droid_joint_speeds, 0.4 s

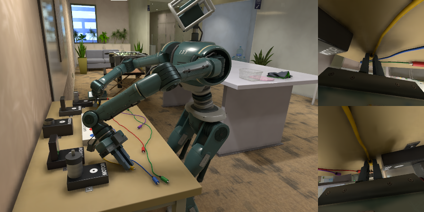R joints 75 34 -96 75 -131 106 -45, 526 -353 16, -2 -71 -71, 100 -3 0, 12. L joints 90 28 -131 54 -82 99 -24, 480 407 16, -49 50 -71, -71 -70 0, 11. Torso joints 400. Base. Camera 606 1064 460, -32 -89 -32, -94 33 2

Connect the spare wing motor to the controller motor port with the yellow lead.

[0.22, 0.11, 0.08, 0.23, 0.26, 0.08, 0.10, 1.00, 0.24, 0.22, 0.07, 0.30, 0.00, -0.07, 0.14, 1.00, 0.002, 0.000, 0.000, 0.000]
